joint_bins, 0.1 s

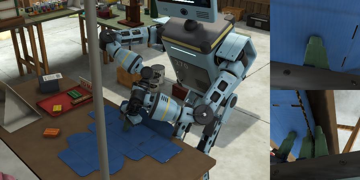R joints 121 29 -122 133 -148 73 28, 431 -83 39, 58 16 -80, -80 -2 -59, 3. L joints 76 7 -49 82 49 -90 50, 555 -16 16, 10 -34 -93, -4 -94 34, 0. Torso joints 401. Base. Camera 1365 1025 956, -57 -67 -48, -76 65 -2

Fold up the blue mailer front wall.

130 131 136 115 167 117 101 1 128 128 128 128 128 128 128 0 128 128 128 128
